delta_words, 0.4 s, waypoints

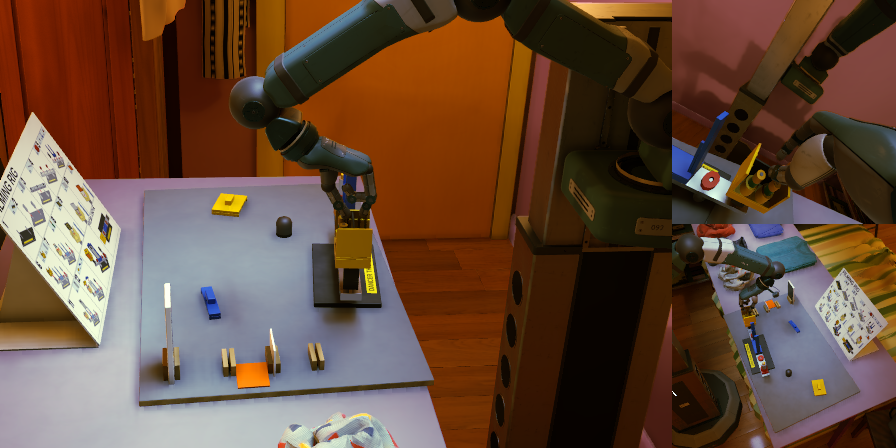R 52 675 1348, 19 98 9, 98 -18 -10, 4, tips 15 33 124, 16 60 126, 7 44 73. Base. Camera 885, 2 46 89, 100 -4 0

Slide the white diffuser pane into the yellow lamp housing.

R up 22 close 1t500500500i500500500m500500501 B500500500
